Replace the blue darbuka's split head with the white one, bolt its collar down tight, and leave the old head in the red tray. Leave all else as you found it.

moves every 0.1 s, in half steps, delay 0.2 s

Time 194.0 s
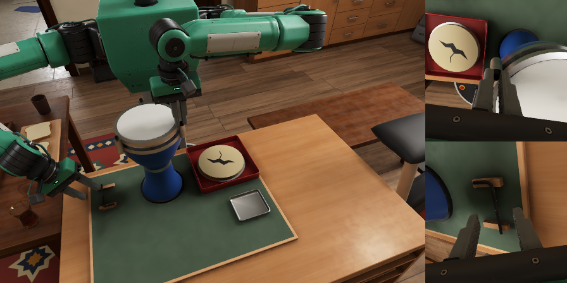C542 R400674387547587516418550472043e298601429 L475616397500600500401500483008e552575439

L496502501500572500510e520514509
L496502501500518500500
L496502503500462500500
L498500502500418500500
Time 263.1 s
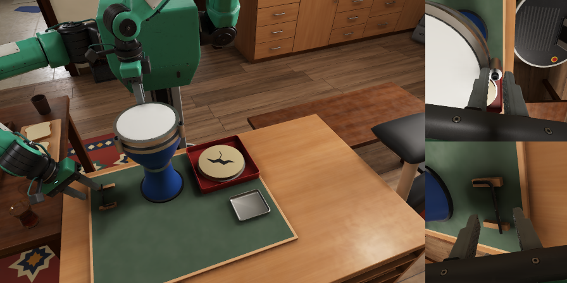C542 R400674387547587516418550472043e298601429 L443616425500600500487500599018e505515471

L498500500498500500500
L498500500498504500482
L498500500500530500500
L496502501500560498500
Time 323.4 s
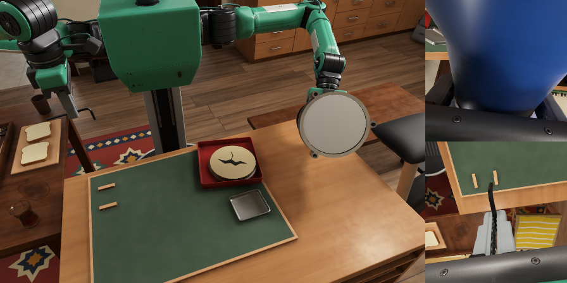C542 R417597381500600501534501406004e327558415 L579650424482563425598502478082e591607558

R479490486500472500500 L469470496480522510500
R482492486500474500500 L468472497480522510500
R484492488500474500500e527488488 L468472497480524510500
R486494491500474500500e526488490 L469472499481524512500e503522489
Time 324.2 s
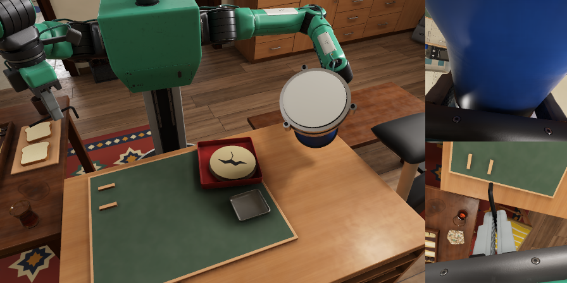C542 R411593375500600500568501427004e326561415 L568642422446537424583504444082e591611555

R494500503500450500500 L456480497487526512500e516474458
R494500503500448500500 L449480495490528512500
R496502501500450500500 L442486496492528510500
R496502501499452499500 L438488494494528511500
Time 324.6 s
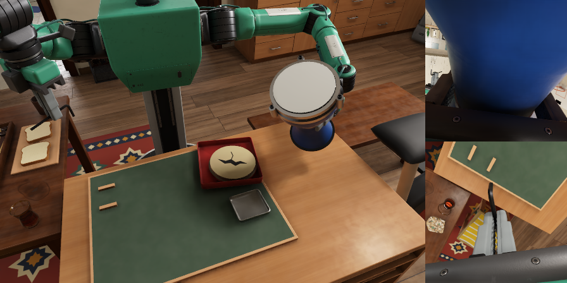C542 R410592374500600500586500449004e326562414 L561638421430524433570501428082e594608549

R494500503499456499500 L436490496495530513500
R494500503500462500500 L438490494497530511500
R497500503500468500500e530490486 L435490494497530511500e509486427
R497502503500482500500 L436490496497530511500
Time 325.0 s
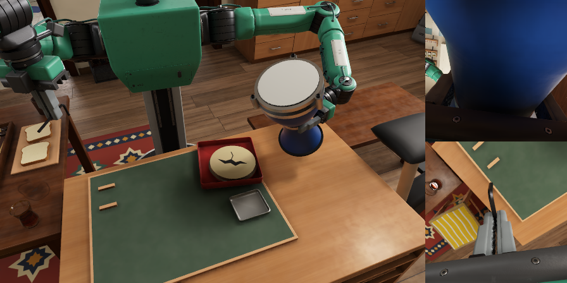C542 R410593374500600500599500483004e326565413 L549636420416514448552501415082e597602536

L439492496497530511500
L438490494495530510500
L436492496495530510500
L434490496497530511500
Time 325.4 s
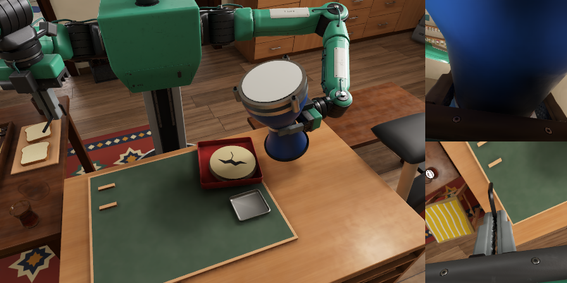C542 R410593374500600501600500501004e326565413 L536635418404505471529502404082e598599520

L432492494498530510500e488498416
L424496494498530507500e484494414
L417496495498530504500e478496411
L410496496500530503500
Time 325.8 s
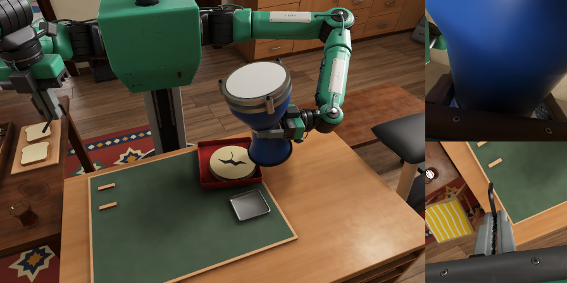C542 R410593374500600500600500501004e326565413 L524635417400498491509501400082e597598502

L407498496501532504500
L405500494501532504500e463512409
L405500494500530503500e455510406
L404498493500530503500e449510409
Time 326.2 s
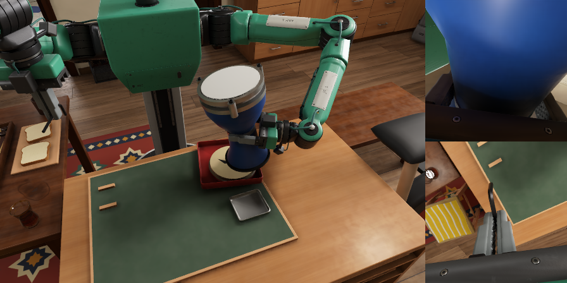C542 R410592374500600500600500501004e326565413 L505635415402495517483500402082e591598481

L405500494501532501500e443514411
L405500494501530501500e439516415
L408500494500530503500e434516422
L411500495501528504500e430516426
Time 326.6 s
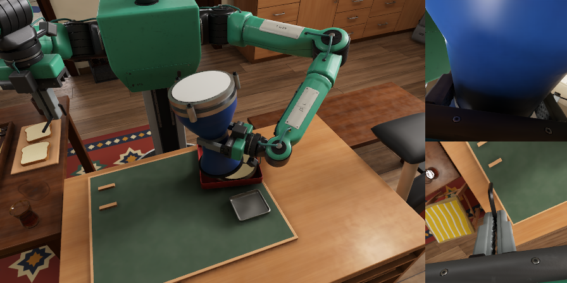C542 R410592374500600500600500501004e326565413 L485636413409493540459500409082e579599460

L417502495501526501500e431516433
L427504497500524500500e437516449
L436510501500520500500e448524461
L443514503501516501500e452522468
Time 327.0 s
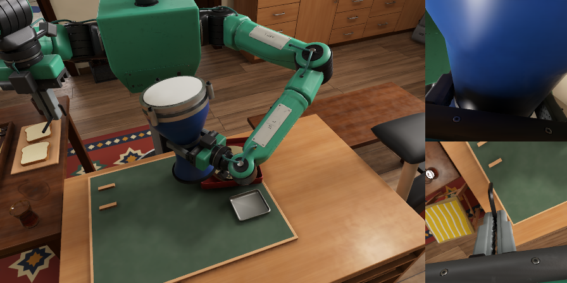C542 R410593374500600501600500501004e326565413 L469637411418491557443500418082e562602442

L449518503501512501500e459522473
L452516504499512501500e459516476
L452520504500512500500
L455510504500512500500
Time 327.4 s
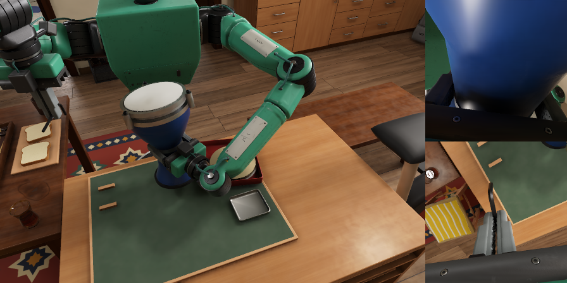C542 R410592374500600500600500501004e326564412 L456641411428490569431500428082e549606433

L459516505500512500500
L469508504500508500500
L480504502500504500500
L490498501
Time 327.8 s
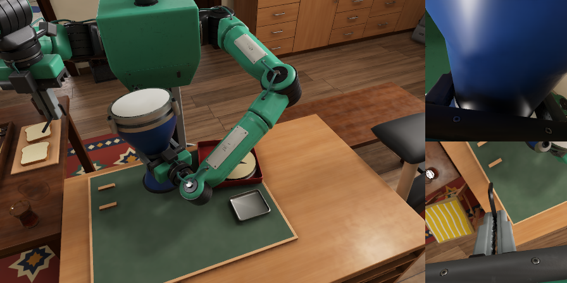C542 R410593374500600501600500501004e326565412 L446646411436491576424500435082e538610428

hold
hold
hold
E499500
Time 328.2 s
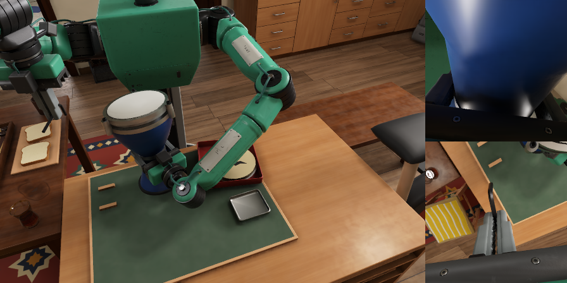C542 R410593374500600501600500501004e326565412 L444647411437491577423500437082e535611427

E483502
E453506
E418510
E388514
E373516
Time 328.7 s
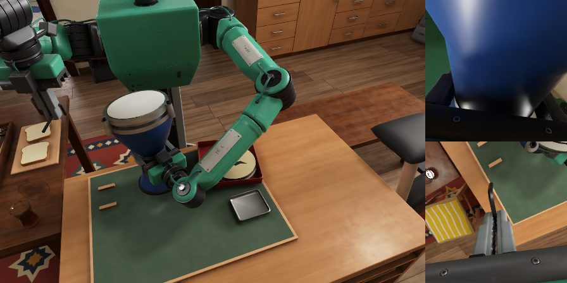C542 R410593374500600501600500501004e326565412 L444647411437491577423500437082e535611427

E375516
E395513
E430509
hold
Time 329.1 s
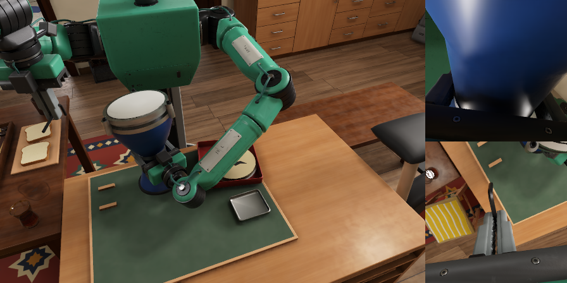C542 R410593374500600501600500501004e326565412 L444647411437491577423500437082e535611427

hold
hold
hold
hold
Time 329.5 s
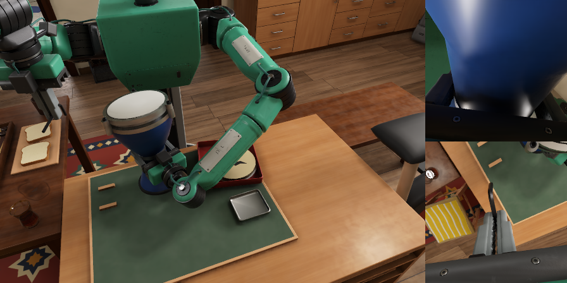C542 R410593374500600501600500501004e326565412 L444647411437491577423500437082e535611427

hold
L496500504
L498504504
L498512504
L498516504e506510502
L496518506e502510500
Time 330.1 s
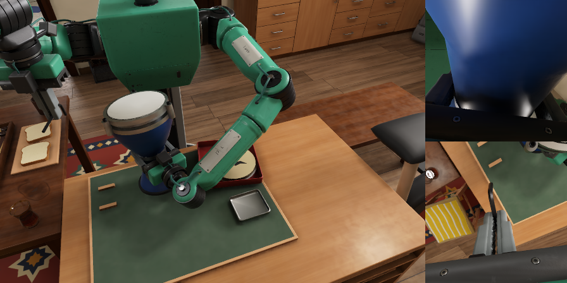C542 R410593374500600501600500501004e326565412 L444648411437491577423500437082e535612427

L498512504
L500508502
L500504500
L502504498
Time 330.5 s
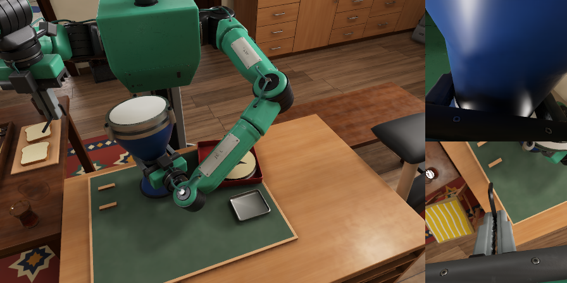C542 R410593374500600501600500501004e326565412 L444652411437491577423500437082e534614427

L502506496
L502506496
L502506496
L500506498498500498500
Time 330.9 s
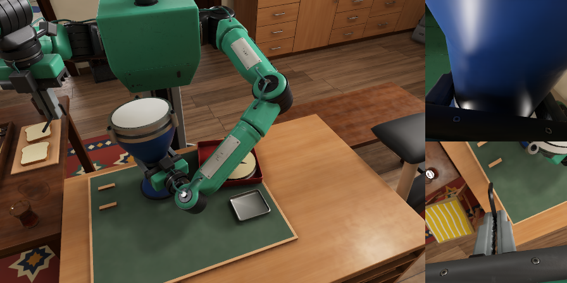C542 R410593374500600500600500501004e326565412 L445653410437491577423499437082e534615427

L500506498
L500504500
L500504500
L498504502500502498500
